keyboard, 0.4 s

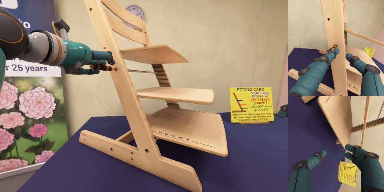R 389 121 292, -25 49 83, -16 -87 47, 46, tips 0 -32 145, 12 31 147, -12 31 146. L -135 -41 390, 29 8 95, 93 -26 -26, 30, tips 0 34 146, 12 1 153, -12 -28 147. Base. Head 0 9. Camera 361, 0 15 99, 100 0 0

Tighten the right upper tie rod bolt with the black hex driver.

L> f1 s1 i3 j6 x2
